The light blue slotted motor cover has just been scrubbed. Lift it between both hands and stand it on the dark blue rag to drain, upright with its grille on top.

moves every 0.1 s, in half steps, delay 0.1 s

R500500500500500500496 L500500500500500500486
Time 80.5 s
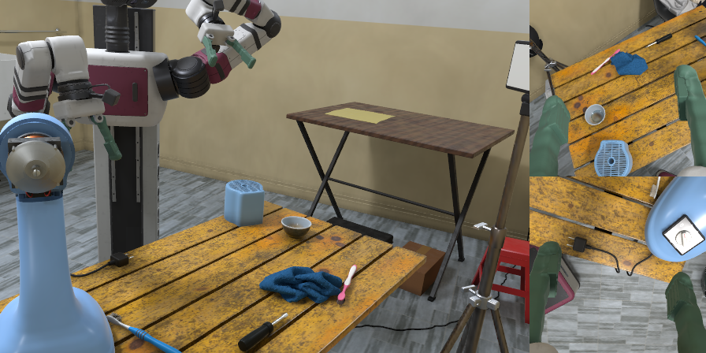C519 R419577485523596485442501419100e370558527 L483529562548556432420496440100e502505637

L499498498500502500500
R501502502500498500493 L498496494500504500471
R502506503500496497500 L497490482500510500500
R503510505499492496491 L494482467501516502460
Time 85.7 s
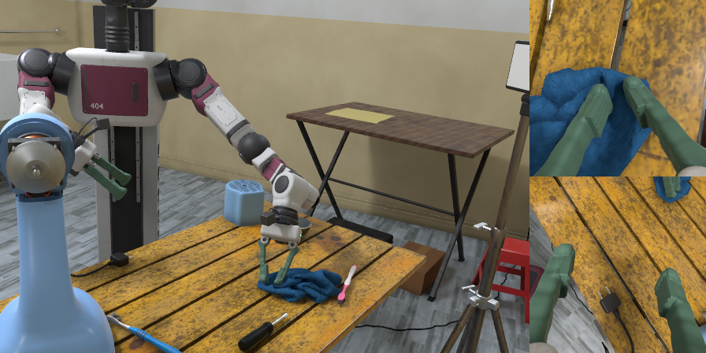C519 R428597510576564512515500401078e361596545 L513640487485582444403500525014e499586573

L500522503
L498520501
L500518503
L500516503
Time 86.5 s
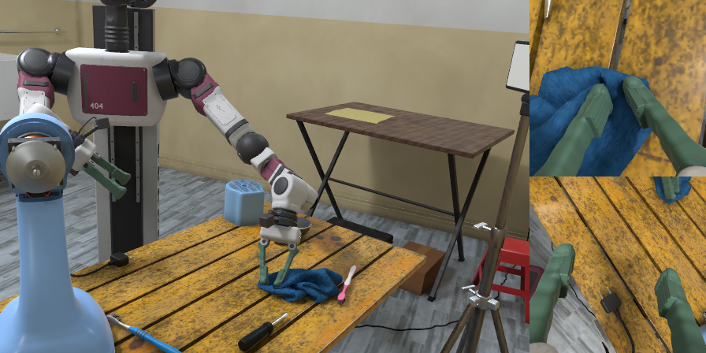C519 R428597510576564512515500401078e361596545 L513640487486582444403501525013e499586572

L498514501
L491514501504502502500
L482512503506504501500
L470512502506504501500
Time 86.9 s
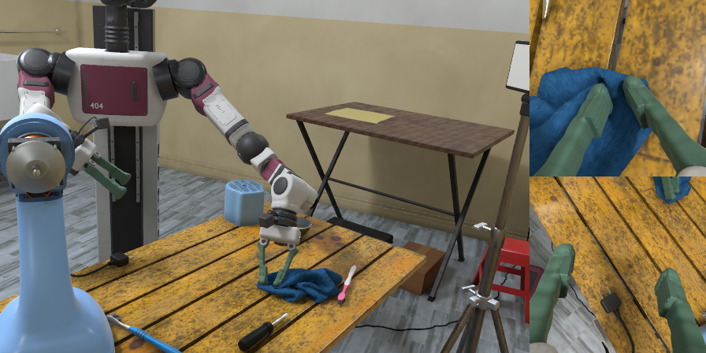C519 R428597510576564512515500401078e361596545 L513640487485582445403500526014e499586572

L457512501506506501500
L442514501510508500500
L434514500512508499500
L427514500509510499500
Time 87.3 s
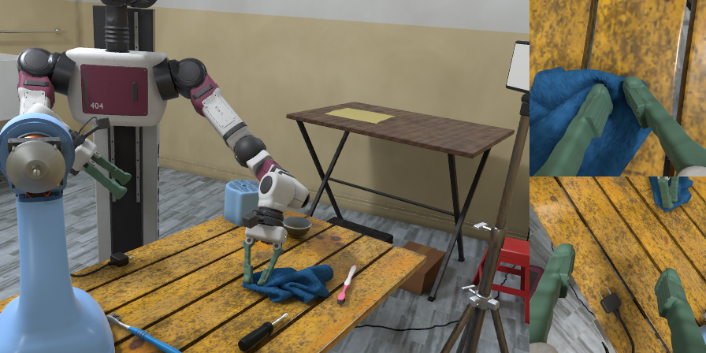C519 R428597510576564512515500401078e361596545 L503640487484585449405500531014e497589572

L427512500509510499500
L426514503512510499500
L425514501512510499500
L425512501512510499500
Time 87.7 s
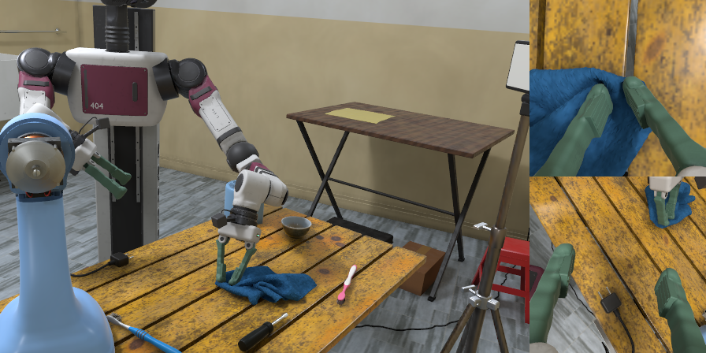C519 R428597510576564512515500401078e361596545 L487640487482588456407500538013e492593571

L427512500510508498500
L427512500510508498500
L427512500510510498500
L428512499510510498500
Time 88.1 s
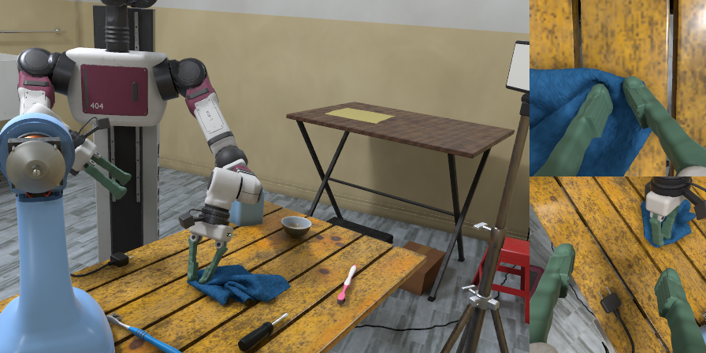C519 R428597510576564512515500401078e361596545 L471640487482591462410500544014e484596567

L432512501509508499500
L442512501507506500500
L454512501506506498500
L467512501506504498500
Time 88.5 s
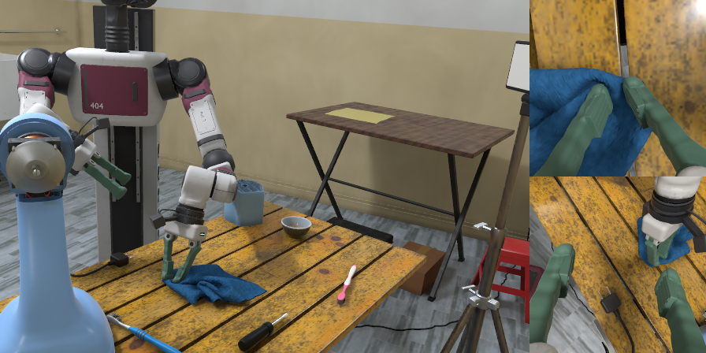C519 R428597510576564512515500401078e361596545 L458640486482593468413500549014e476597563

L480510502
L491510501
hold
hold
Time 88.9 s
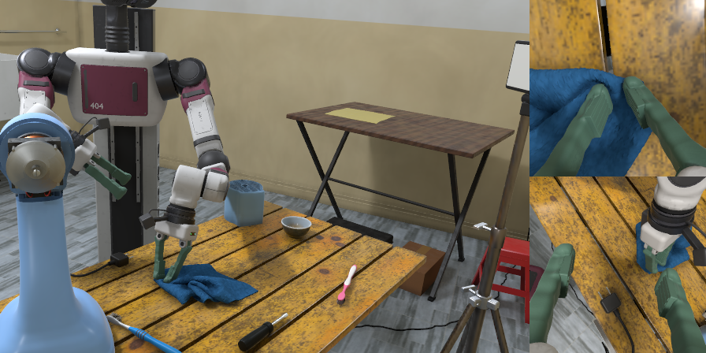C519 R428597510576564512515500401078e361596545 L455640486482594469413500550014e473597562

hold
L498502501
L498494501
L503476505501504502500
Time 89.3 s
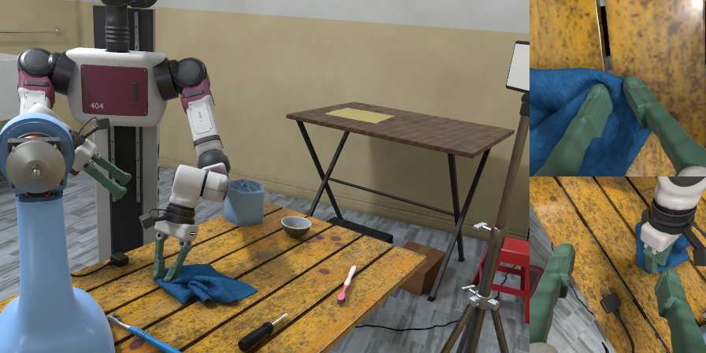C519 R428597510576564512515500401078e361596545 L455640486482594470413499550014e473597562

L512460514502508503500
L526458533506514505500
L540464553509522509500
R500500500 L552478574512532514500
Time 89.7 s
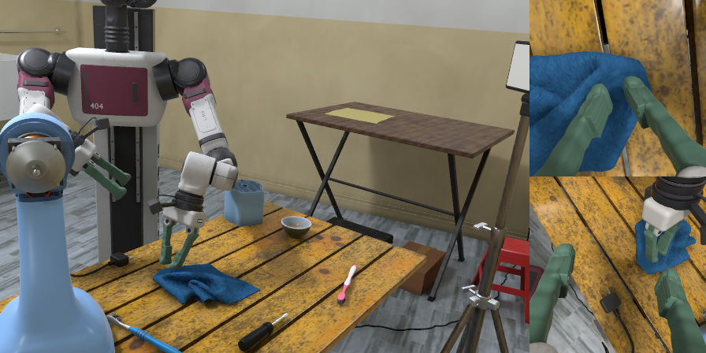C519 R428597510576564512515500401078e361596545 L459632492477594474418495557014e478596563

L562488591512540516500
L564486602508542521500
L563480607504544524500
L562468608501544526500
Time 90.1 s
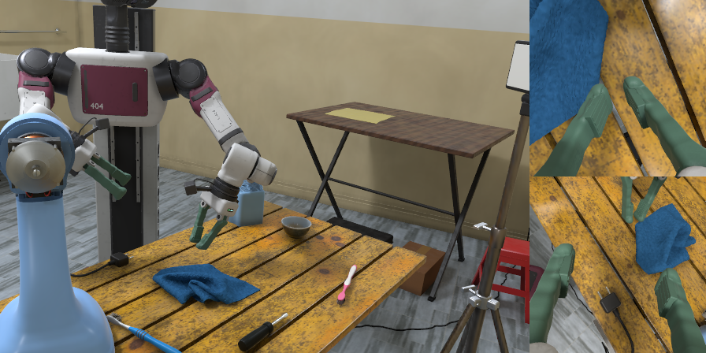C519 R428597510576564512515500401078e361596545 L474628515457590491443481580014e497593577

L558456606498544528500
L553444602494544529500
L547438601489542530500
R500500500 L545442603487540526500
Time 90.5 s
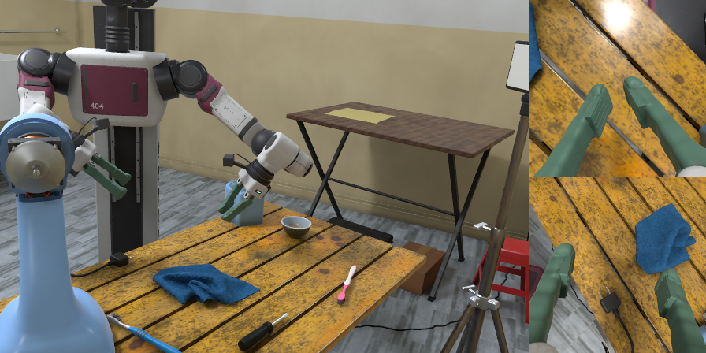C519 R428597510576564512515500401078e361596545 L484618535440580502472477593014e507587589

L543452607483540522500
L539466612483540517500
L533482616485540513500
L524496620485540510500
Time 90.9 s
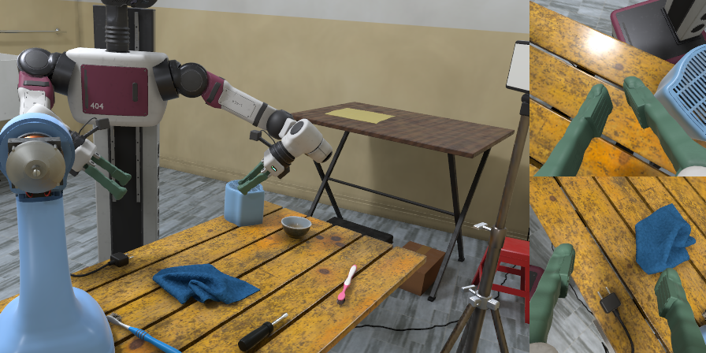C519 R428597510576564512515500401078e361596545 L493609558431572511503488599014e517575607

L514502620489542508500
L504500603491538509500
L499498579494530509500
L496498554497522507500
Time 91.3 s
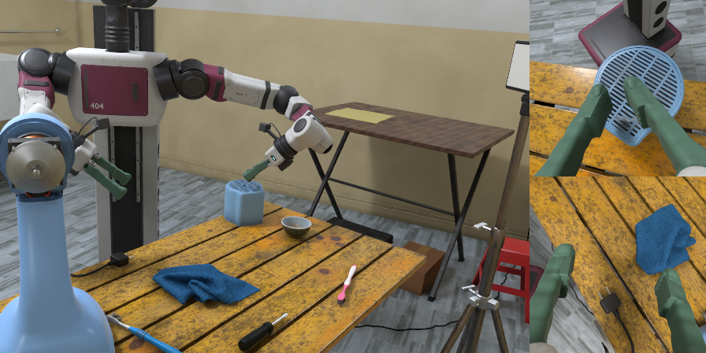C519 R428597510576564512516500401078e361596545 L496608582432569524531498595014e520560624

L497498534499514506500
L500498517
L499498506501502502500
hold
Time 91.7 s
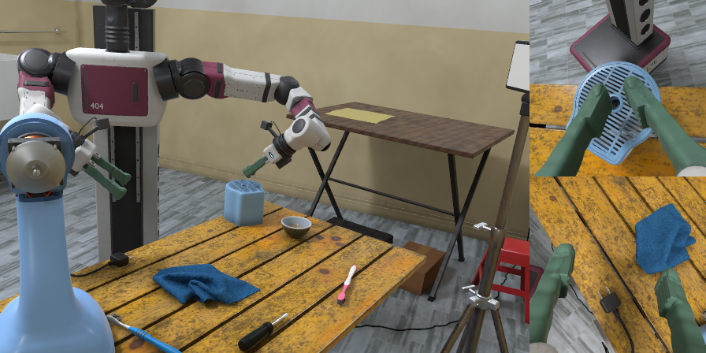C519 R428597510576564512515500401078e361596545 L495608588432567529539500592014e521553627

hold
hold
hold
L501502502
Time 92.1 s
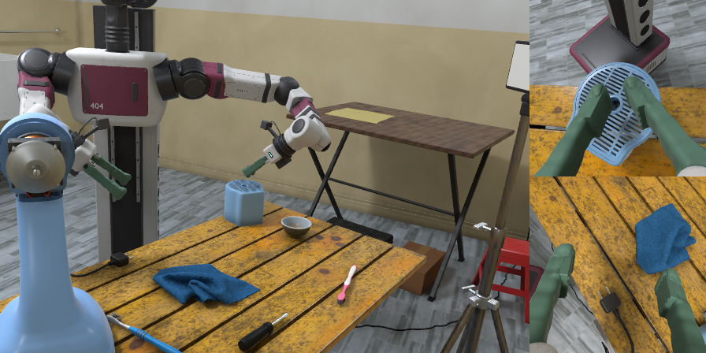C519 R428597510576564512515500401078e361596545 L495608588432567530540500592014e521553627

hold
hold
hold
L498506501
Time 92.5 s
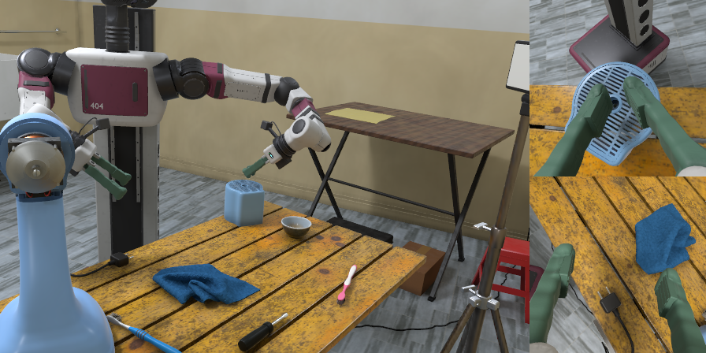C519 R428597510576564512515500401078e361596545 L495608588432567530540500592014e521553627

L498516504
L497526507
L499534508
L499534508
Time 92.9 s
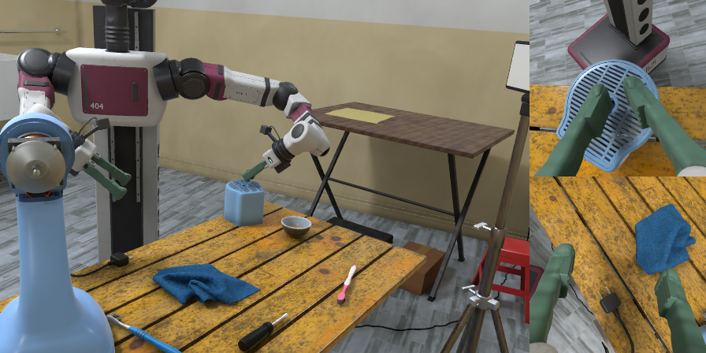C519 R428597510576564512515500401078e361596545 L495613589432567530540500592014e520557628

L497530507
L499528506
L499524506
L504504499500500500500
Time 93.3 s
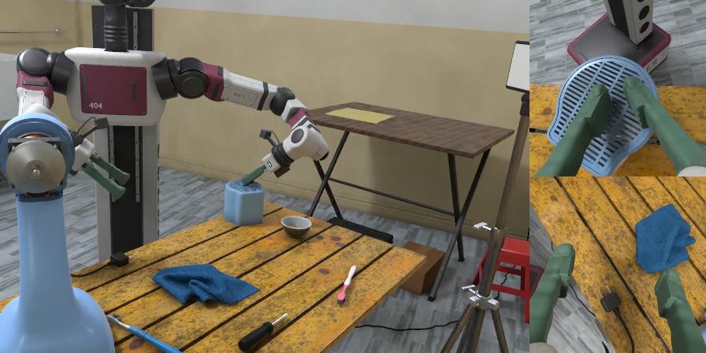C519 R427597510576564512515500401078e361596545 L495615590431567529540501592013e519562629

hold
hold
hold
hold
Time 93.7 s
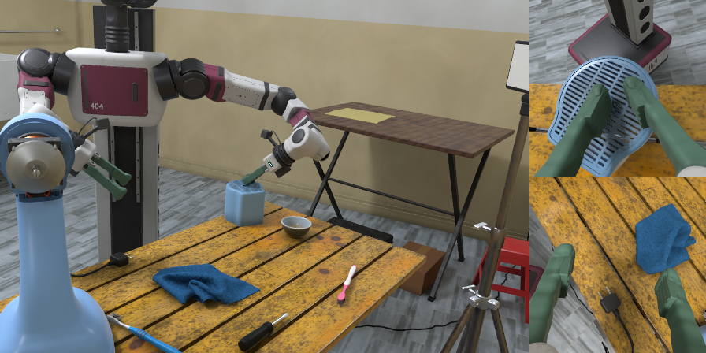C519 R428597510576564512515500401078e361596545 L495615590431566529540501592014e519562629

L502504499
L502502499
L500500500500500500500
hold
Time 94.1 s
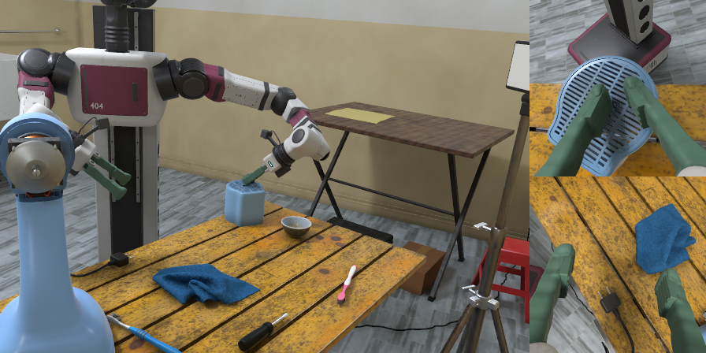C519 R428597510576564512515500401078e361596545 L495615590431566529540501592014e519562629

L500500500
L499502496502498499500
L498504487502494499500
L496504476500490500500
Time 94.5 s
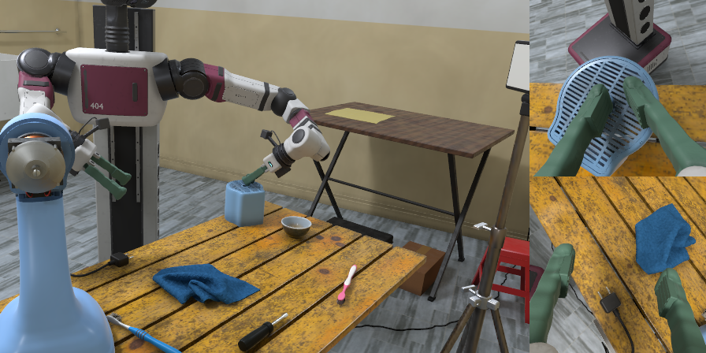C519 R428597510576564512515500401078e361596545 L495615589431566529539500592013e519562629

L492506464500486500500
L488506452500482497500
L485506444500478497500
L483506438500476500500
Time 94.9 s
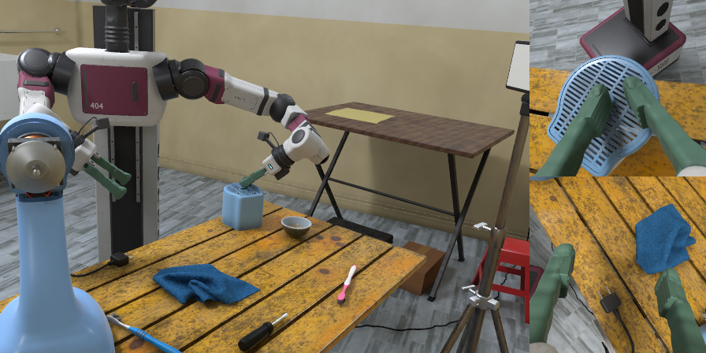C519 R428597510576564512515500401078e361596545 L493615581429567521528500596013e518566626

L482506437500476500500
L480508436499476498500
L478508437499476498500
L478508437500474500500
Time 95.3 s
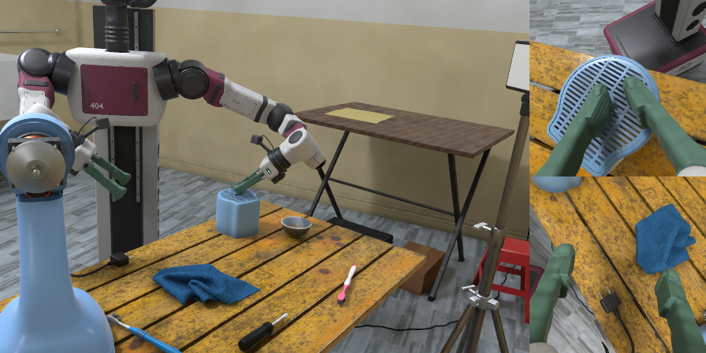C519 R428597510576564512515500401078e361596545 L489615567426567508511500599013e517573621

L475508437500474500500
L471508437500474500500
L469508439500474500500
L469508439500474500500
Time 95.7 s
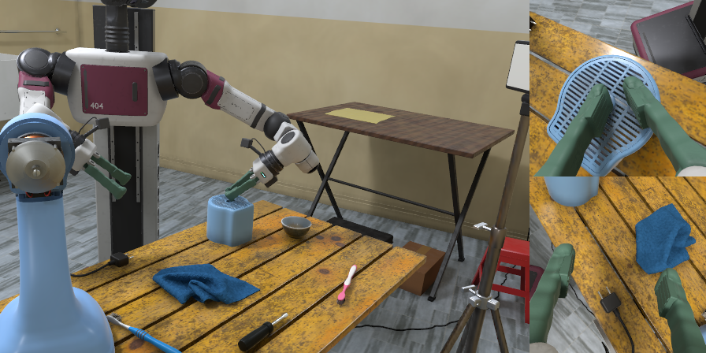C519 R428597510576564512515500401078e361596545 L483615554426567495493500600013e515579616

L467508440500474500500
L464508442500474500500
L464508445500474500500
L462508446500474500500
